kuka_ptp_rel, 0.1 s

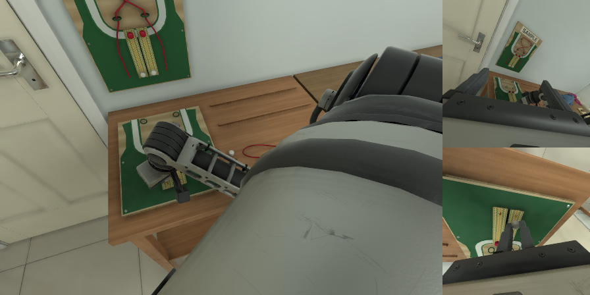R joints -1 13 -16 123 3 -100 28, 378 -194 856, 34 -5 -94, 14 99 0, 15. L joints 5 39 -6 138 -104 43 0, 399 93 1147, 55 -83 -7, -78 -54 32, 110. Torso joints 476. Base. Head -52 52. Camera 87 -59 1342, 38 -48 -79, -78 -62 0

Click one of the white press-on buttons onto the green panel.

R: GRIP(0.0)
